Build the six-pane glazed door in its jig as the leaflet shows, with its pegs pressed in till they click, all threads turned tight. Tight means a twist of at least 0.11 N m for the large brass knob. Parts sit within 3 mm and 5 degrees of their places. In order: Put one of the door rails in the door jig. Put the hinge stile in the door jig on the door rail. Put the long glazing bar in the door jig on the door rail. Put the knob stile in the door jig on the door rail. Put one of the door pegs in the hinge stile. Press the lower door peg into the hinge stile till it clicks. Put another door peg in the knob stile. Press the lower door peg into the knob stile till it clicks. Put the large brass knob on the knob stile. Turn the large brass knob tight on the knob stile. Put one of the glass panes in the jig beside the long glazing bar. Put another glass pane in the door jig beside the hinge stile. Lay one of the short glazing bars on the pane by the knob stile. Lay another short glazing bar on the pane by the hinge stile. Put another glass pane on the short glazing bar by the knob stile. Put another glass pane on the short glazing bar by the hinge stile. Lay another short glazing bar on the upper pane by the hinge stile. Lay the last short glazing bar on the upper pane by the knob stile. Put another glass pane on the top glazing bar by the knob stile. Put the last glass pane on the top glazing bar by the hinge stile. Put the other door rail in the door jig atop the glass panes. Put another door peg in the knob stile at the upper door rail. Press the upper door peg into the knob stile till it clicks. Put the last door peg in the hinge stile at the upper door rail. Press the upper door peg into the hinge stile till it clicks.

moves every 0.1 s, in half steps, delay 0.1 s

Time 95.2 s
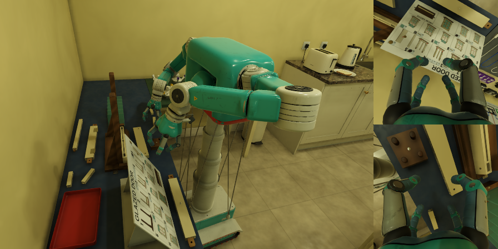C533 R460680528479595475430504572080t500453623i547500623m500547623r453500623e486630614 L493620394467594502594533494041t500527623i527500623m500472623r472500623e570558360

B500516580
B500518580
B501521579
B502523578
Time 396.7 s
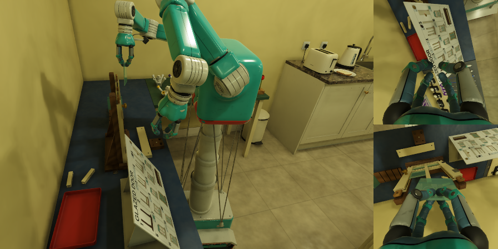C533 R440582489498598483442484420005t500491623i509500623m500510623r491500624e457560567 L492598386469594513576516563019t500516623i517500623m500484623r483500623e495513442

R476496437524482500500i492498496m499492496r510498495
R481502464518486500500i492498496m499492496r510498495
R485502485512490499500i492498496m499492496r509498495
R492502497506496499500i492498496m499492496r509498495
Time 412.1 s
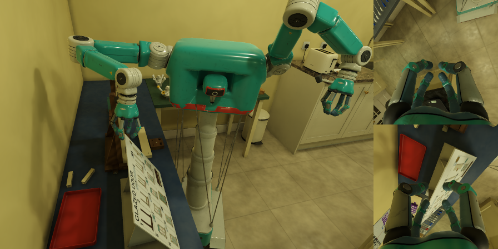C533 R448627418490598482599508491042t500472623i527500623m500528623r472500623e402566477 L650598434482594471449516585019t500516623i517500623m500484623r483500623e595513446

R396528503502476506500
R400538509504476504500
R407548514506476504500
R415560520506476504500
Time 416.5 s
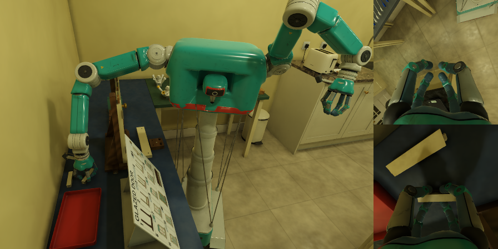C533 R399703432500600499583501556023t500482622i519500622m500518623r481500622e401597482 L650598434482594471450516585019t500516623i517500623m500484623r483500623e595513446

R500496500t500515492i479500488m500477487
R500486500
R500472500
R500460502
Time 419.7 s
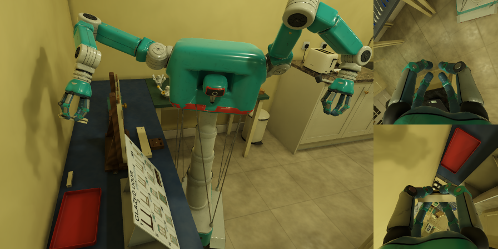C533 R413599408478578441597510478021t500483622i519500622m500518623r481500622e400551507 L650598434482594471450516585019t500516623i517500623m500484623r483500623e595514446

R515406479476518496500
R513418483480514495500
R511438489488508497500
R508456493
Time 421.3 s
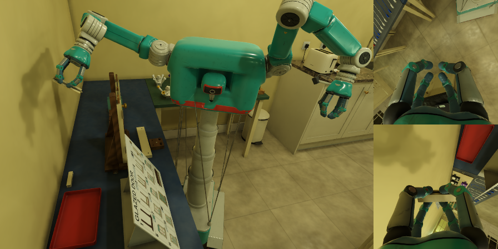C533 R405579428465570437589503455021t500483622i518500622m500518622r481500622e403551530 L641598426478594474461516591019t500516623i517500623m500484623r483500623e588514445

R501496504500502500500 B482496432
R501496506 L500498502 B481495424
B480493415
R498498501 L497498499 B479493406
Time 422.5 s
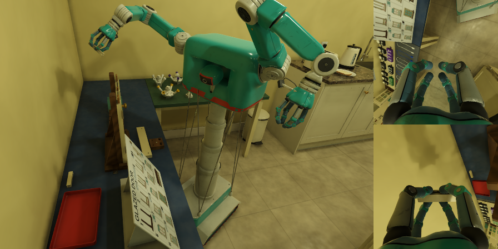C533 R396579542436570468548503412021t500483622i518500622m500518622r481500622e451550627 L590598408467594491519516597019t500516623i517500623m500484623r483500623e557514453

R499498499 B485481419
B487480432
L503498500 B490478443
R498498499 L500498500 B492477458
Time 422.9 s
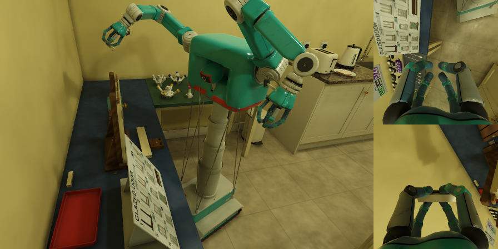C533 R402579568432570478534503406021t500483622i518500622m500518622r481500622e470550644 L574598407466594496533516593019t500516623i517500623m500484623r483500623e548514456

R498500496 B494477476
R501498496 L503500499
R502496497 L504498501
hold
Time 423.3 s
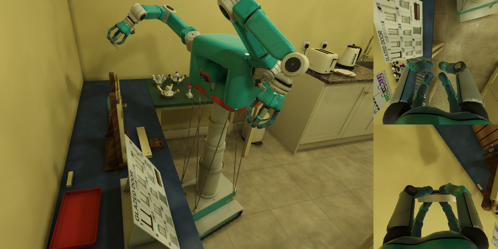C533 R404579574431570481529503404021t500483622i518500622m500518622r481500622e475551648 L568598406466594497538516591019t500516623i517500623m500484623r483500623e545514457

L503496502
hold
hold
hold
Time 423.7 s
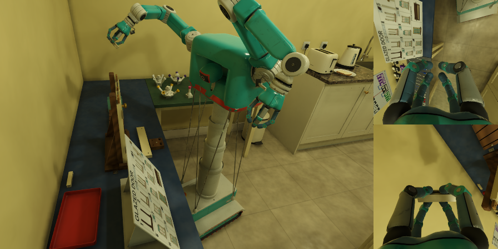C533 R404579575431570481529503404021t500483622i518500622m500518622r481500622e474551648 L568598406466594497537516591019t500516623i517500623m500484623r483500623e545514457

hold
R501500484 B500500500
R501504465499500502500
R498510441491496506500
R508512433482494512500 L499498502
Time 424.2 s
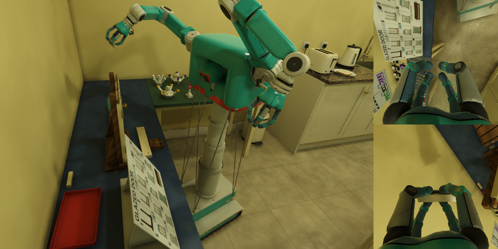C533 R402580567431569480530503405021t500483622i518500622m500518622r482500622e468553644 L568598405466594497537516592019t500516623i517500623m500484623r483500623e545514456

R521514425475494517500
R523520407472494517500
R521526394471494515500
R524528394471496512500
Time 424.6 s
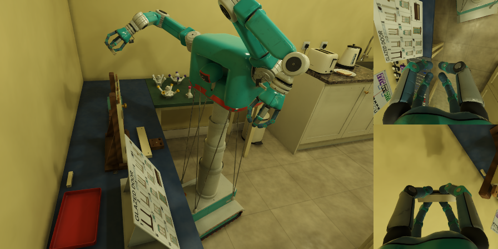C533 R406584550424555466534489407021t500483622i518500622m500518622r482500622e460561637 L569598406466594497537516591019t500516623i517500623m500484623r483500623e545514457

R534524400472500510500
R543520404473500509500
R548522405473502509500e449564414 L506496502
R549524403473504509500 L503498499
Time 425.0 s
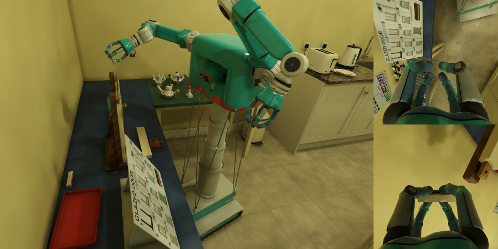C533 R412589531421543456536475410021t500483622i518500622m500518622r482500622e451572626 L568598406466594497538516591019t500516623i517500623m500484623r483500623e545514457

R552524405471506508500
R554522409471508505500
R558524411471510505500
R561524413470512506500
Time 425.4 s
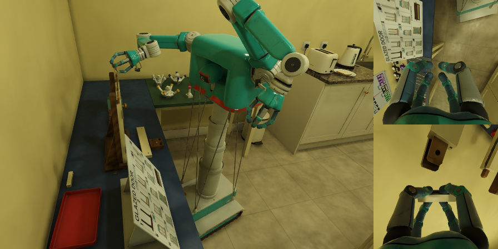C533 R424595508417528452533456417021t500483622i518500622m500518622r482500622e443591597 L568598406466594497538516591019t500516623i517500623m500484623r483500623e545514457

R560524415468514505500e517562375
R556522422467516507500 L502498501
R547520431467518507500
R534520444470520506500
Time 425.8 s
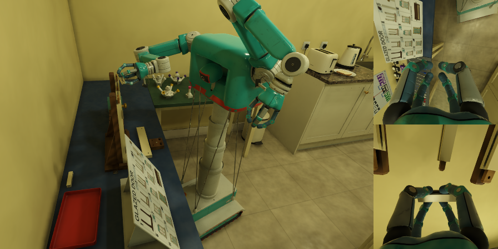C533 R436601490411513457527438426021t500483622i518500622m500518622r482500622e448604572 L568598406466594497538516591019t500516623i517500623m500484623r483500623e545514457

R517518456472520506500
R504516469477518506500
R496512483482514505500
R494506494488510504500
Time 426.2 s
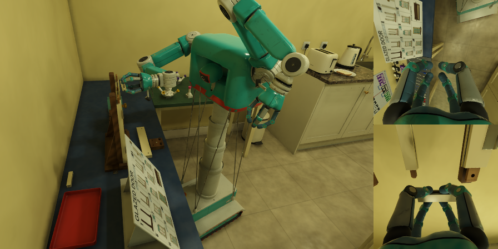C533 R438604482405503468520427435021t500483622i518500622m500518622r482500622e454610562 L568598406466594497538516591019t500516623i517500623m500484623r483500623e545514457

R497502498
hold
hold
hold
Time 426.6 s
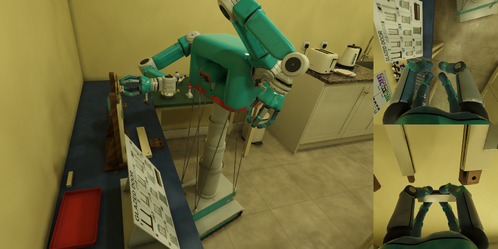C533 R437605481404499472519424438021t500483622i518500622m500518622r482500622e455611559 L568598406466594497538516591019t500516623i517500623m500484623r483500623e545514457

hold
R492504497500502500500
R483512496
R480518494500502500500e500500500
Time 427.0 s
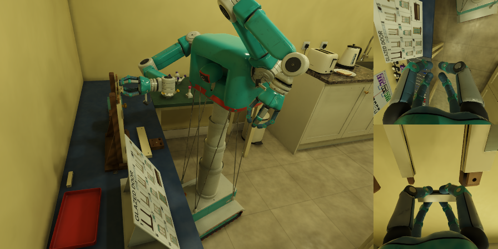C533 R435607480404499473518424438021t500483622i518500622m500518622r482500622e456612560 L568598406466594497538516591019t500516623i517500623m500484623r483500623e545514457

R483520494
R491520496
R500520500
R503510502
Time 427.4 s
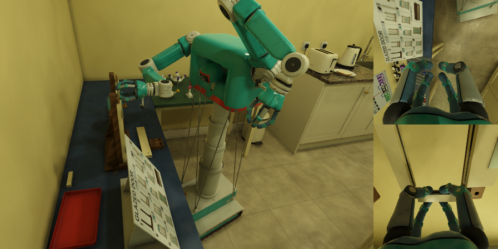C533 R433612479404499473518424438021t500483622i518500622m500518622r482500622e456613560 L568598406466594497538516591019t500516623i517500623m500484623r483500623e545514457

R502502501
hold
hold
R502498501
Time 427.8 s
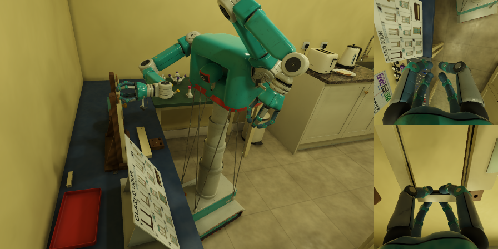C533 R433612479404499473518424438021t500483622i518500622m500518622r482500622e456613560 L568598406466594497538516591019t500516623i517500623m500484623r483500623e545514457

hold
hold
R502500501
R501502503t500513494i477500486m499476486r520500490
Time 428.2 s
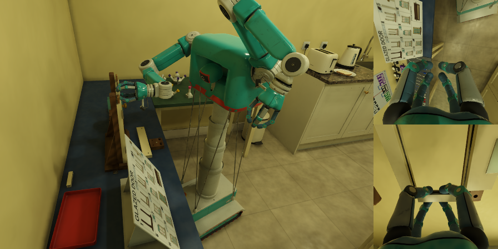C533 R433613479404499473518424438021t500483622i518500622m500518622r482500622e456613560 L568598406466594497538516591019t500516623i517500623m500484623r483500623e545514457

R499502504
R499502504
R499502504502500501500
R501502503
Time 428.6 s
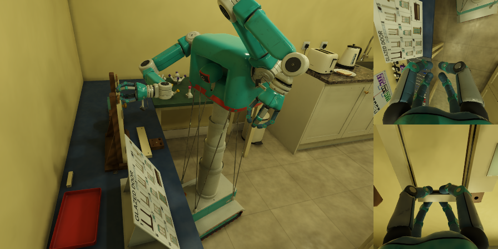C533 R433614480404499473518424438022t500483622i518500622m500518622r482500622e456614561 L568598406466594497538516591019t500516623i517500623m500484623r483500623e545514457

R501502503503500502500
R502504501506500502500
R502506501506502502500
R503504499506500502500
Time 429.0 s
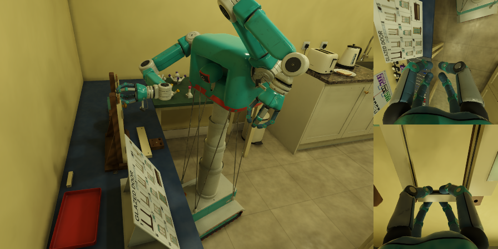C533 R432615480404499473519426435022t500483622i518500622m500518622r482500622e456614561 L568598406466594497538516591019t500516623i517500623m500484623r483500623e545514457

R503502499
hold
hold
hold
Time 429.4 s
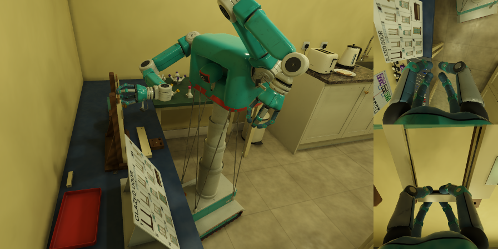C533 R433616480404499473519428433022t500483622i518500622m500518622r482500622e456614561 L568598406466594497538516591019t500516623i517500623m500484623r483500623e545514457

R502510501
R502524501
R502542501
R501554498499500502500e513520499
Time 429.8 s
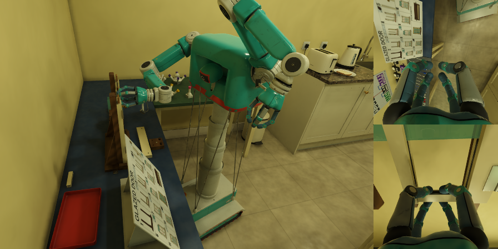C533 R432621480404499473519428433022t500483622i518500622m500518622r482500622e458617561 L568598406466594497538516591019t500516623i517500623m500484623r483500623e545514457

R501556498
R502548501
R502538501
R502526501
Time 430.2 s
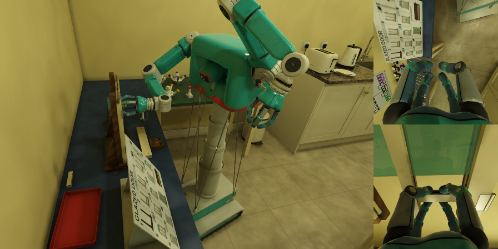C533 R432632480404498473519428434022t500483622i518500622m500518622r482500622e460620561 L568598406466594497538516591019t500516623i517500623m500484623r483500623e545514457

R501510503
R502502501
hold
hold
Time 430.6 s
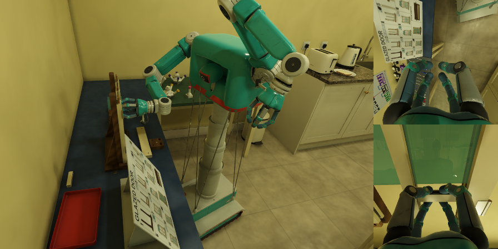C533 R432634480404498473520428434022t500483622i518500622m500518622r482500622e461622561 L568598406466594497538516591019t500516623i517500623m500484623r483500623e545514457

Rt500510495i482500490m500482490r516500492
Rt500504498i494500497m500493497r506500498
R500496500t500499500i501500500m500501500r499500500
R501496498t500498500i502500500m500502500r498500500
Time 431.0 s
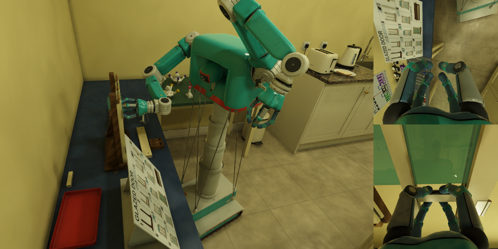C533 R432634479404499473519428434023t500482622i519500622m500518623r481500623e461622561 L568598406466594497538516591019t500516623i517500623m500484623r483500623e545514457

R507496500t500497500i503500500m500503500r497500500
R515498503t500496500i504500500m500504500r496500500
R514504504
R512508503
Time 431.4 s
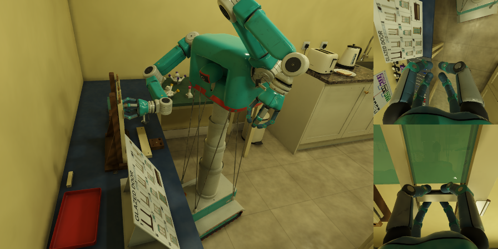C533 R434635479404499473519428434030t500478623i522500622m500522623r477500623e462622561 L568598406466594497538516591019t500516623i517500623m500484623r483500623e545514457

R506514502r499500500
R504522501
R502528501
R502518501t500498500i500500501m500501500
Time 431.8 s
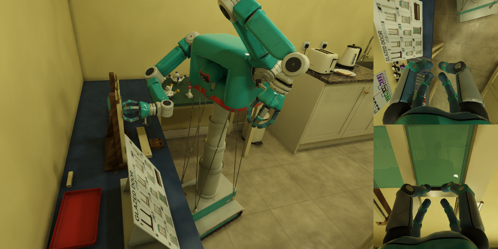C533 R435639480404498473520428434033t500477623i524500622m500523623r476500623e464625561 L568598406466594497538516591019t500516623i517500623m500484623r483500623e545514457

R505506503
R511494505t500499500i500500501e498496499
R527490510i501500500m500501500r499500500e501498498
R539494513t500499501e506506499
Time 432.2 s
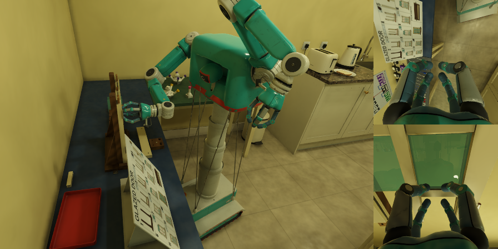C533 R437640480404498473520428434035t500476622i524500623m500524623r476500623e464625561 L568598406466594497538516591019t500516623i517500623m500484623r483500623e545514457

R540498512e509512501
R532494509i501500500e512518503
R518494505e515518507
R508498503e513516506
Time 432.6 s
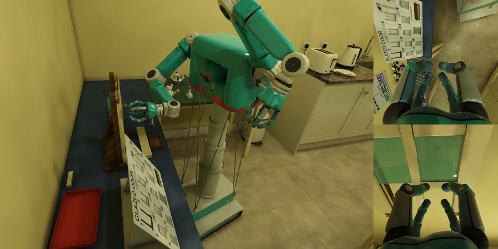C533 R444640483404499473519428433036t500475623i525500623m500525623r475500623e467628562 L568598406466594497537516591019t500516623i517500623m500484623r483500623e545514457

hold
hold
hold
R505496515498500499500t500501500i499500500m500499500r501500500e505512515
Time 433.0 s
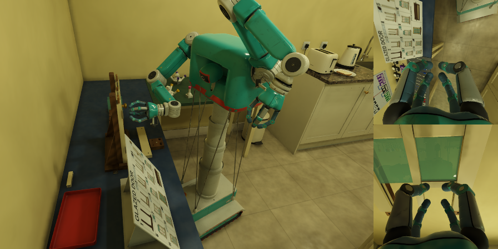C533 R444640483404499473519428433036t500475623i525500623m500525623r475500623e467629562 L568598406466594497538516591019t500516623i517500623m500484623r483500623e545514457

R508494532495502497500e511528534
R507498555487504491500e520542558
R504502574481504485500e527550580
R495504592482504484500e523544596
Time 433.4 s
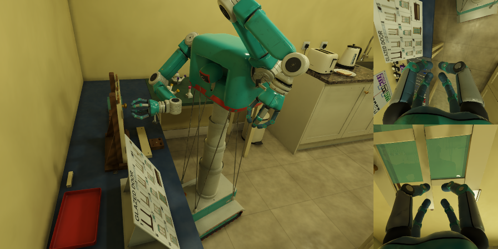C533 R446640493403503475513421440035t500476623i524500623m500524623r476500623e471637574 L568598406466594497538516591019t500516623i517500623m500484623r483500623e545513457

R486502603483506482500e508524601
R475500605486506481500e495504604
R468498601488504482500e490490603
R462494599490504482500e489478605
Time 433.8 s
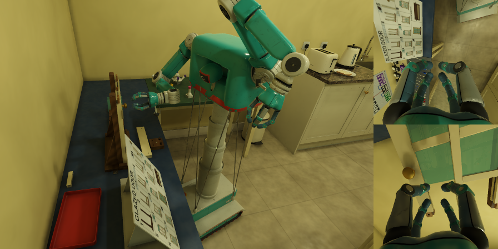C533 R441641515404514477500414448035t500476623i524500623m500524623r476500623e471639596 L568598406466594497538516591019t500516623i517500623m500484623r483500623e545514457

R457488596490504482500e488468602
R452482593492504483500e488458599
R448476590493504481500e487446597
R446468587496504481500e488434592
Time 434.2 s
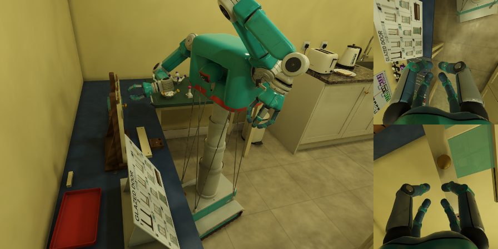C533 R430638536406526478486412454034t500476623i524500623m500524623r476500623e468630618 L568598406466594497538516591019t500516623i517500623m500484623r483500623e545514457

R444460583496504481500e489424586
R443452580496504481500e490414582
R444446578497504479500e493404574
R448442573500504478500e495396566
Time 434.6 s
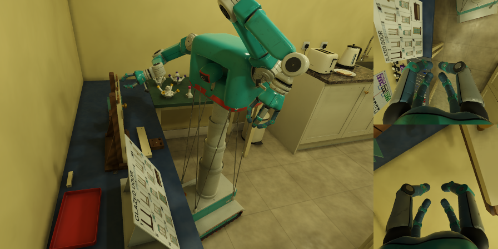C533 R418629553410539480472414457034t500476623i524500623m500524623r476500623e466611636 L568598406466594497537516591019t500516623i517500623m500484623r483500623e545514457

R448436569501506477500
R450430565502506475500
R454424563503506473500
R463428553504506472500
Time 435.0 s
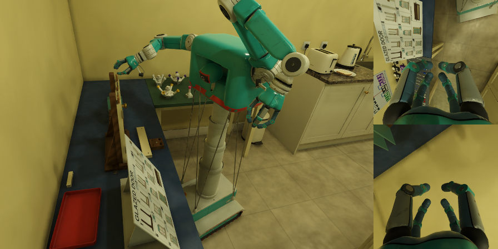C533 R409616566417553483458420457034t500476623i524500623m500524623r476500623e466593645 L568598406466594497537516591019t500516623i517500623m500484623r483500623e545514457

R472438539504508472500
R480454527503506481500
R489470517502502489500
R496484509502502494500
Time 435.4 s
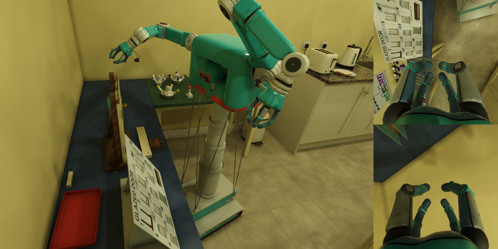C533 R403604574427567488443430457034t500476623i524500623m500524623r476500623e468574648 L568598406466594497537516591019t500516623i517500623m500484623r483500623e545514457

hold
R502498501500500500500
hold
hold
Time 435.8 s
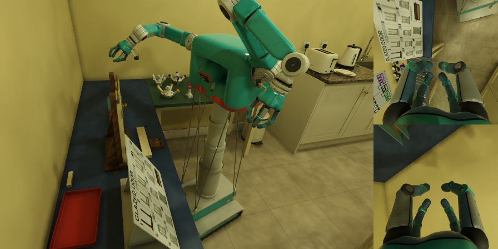C533 R403604574427568488442430457034t500476623i524500623m500524623r476500623e468574648 L568598406466594497537516591019t500516623i517500623m500484623r483500623e545514457

L502496501
R502488501e498494499 L500488500e500490500
R502472501e498486499 L500472500e500474500
R502456501e498478499 L502456501e500462500
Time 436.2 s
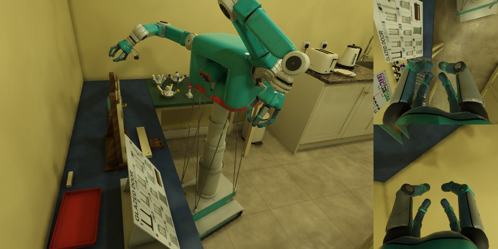C533 R403602574427568489442430457034t500476623i524500623m500524623r476500623e468574648 L568596406466594497537516591019t500516623i517500623m500484623r483500623e545513457

R502448501e497474498 L502448501e501456503
R502448501e497472498 L502446501e502454504
R500452500e497474498 L502452501e502456501
R500466500e497480498 L500464500e499462494
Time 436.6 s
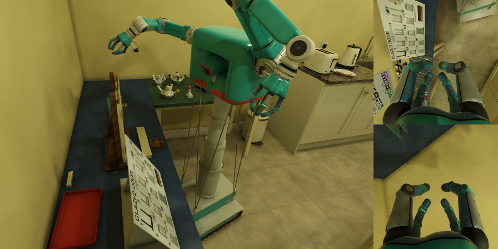C533 R403591574427568488442430457034t500476623i524500623m500524623r476500623e467566647 L568584406466594497538516591019t500516623i517500623m500484623r483500623e545501458

R502480501e498492499 L500482500e498474492
hold
hold
hold
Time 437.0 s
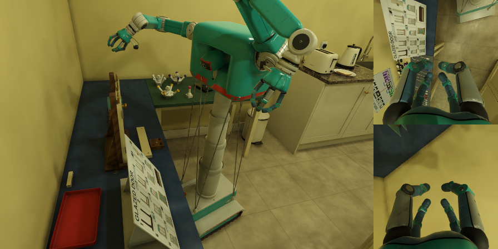C533 R404589574427568488442430457034t500476623i524500623m500524623r476500623e467566647 L568583406466594497537516591019t500516623i517500623m500484623r483500623e545498457

hold
R501496498 L503496499
B501499503
B502499510
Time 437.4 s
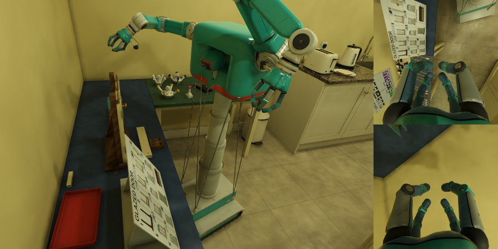C533 R403588574427568488442430457034t500476623i524500623m500524623r476500623e467566647 L568582406466594497537516591019t500516623i517500623m500484623r483500623e545498457

B503500520
L502498501 B505500531
B507501539
R500498497 B509502547
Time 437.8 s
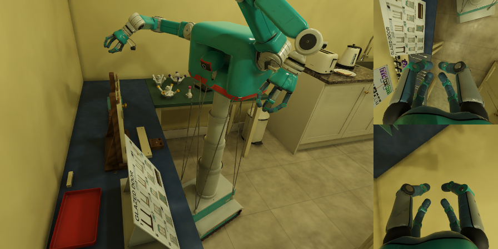C533 R399588562428567483446430453034t500476623i524500623m500524623r476500623e457566639 L576582406466594495531516594019t500516623i517500623m500484623r483500623e549498455

L501498498 B511503555
B512504562
B513505568
R501498499 B515507569
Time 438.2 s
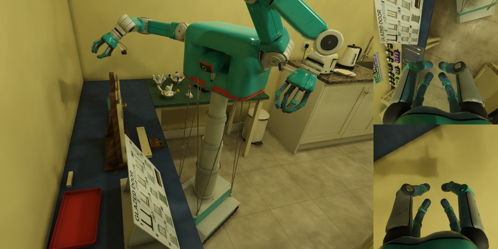C533 R393588534432568472453430446034t500476623i524500623m500524623r476500623e441566623 L591582407468594490516516597019t500516623i517500623m500484623r483500623e556498452

B516509569
L500500497 B517511569
B517512568
B517514564
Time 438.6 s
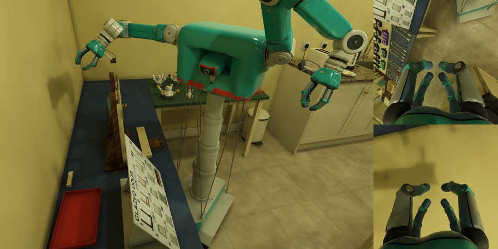C533 R392588487441568456468430436034t500476623i524500623m500524623r476500623e417566587 L616582415471594482491516598019t500516623i517500623m500484623r483500623e570498449

B517517560
L502498499 B517519561
B517520562
B517522561
